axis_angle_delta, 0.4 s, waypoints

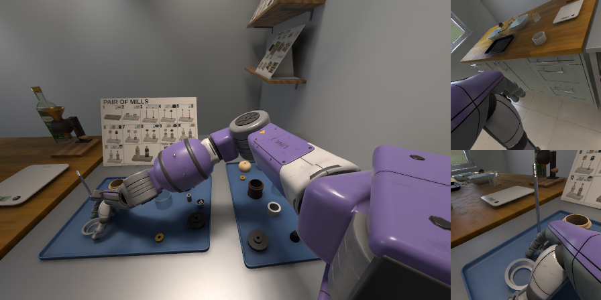R 610 -70 924, 15 62 -77, 97 -24 0, 44, tips 15 7 125, 16 86 126, 6 44 74, -10 40 66. L 328 498 1136, 0 0 -100, -100 0 0, 96, tips 15 12 123, 21 -106 124, 4 -106 125, -13 -107 122. Base. Head -52 31. Camera 141 -71 1342, 53 -67 -51, -78 -62 0

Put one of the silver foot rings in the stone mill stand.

right position: 0.0 0.1 -0.1; rotation: 0.35 -0.91 -0.22 0.1; gripper: 4.1; thumb: 0.0 0.4 0.0; index: 0.0 -0.5 0.0; middle: 0.0 0.0 0.0; ring: 0.0 0.0 0.0
base: 0.0 0.0 0.0
head: 0.1 0.0
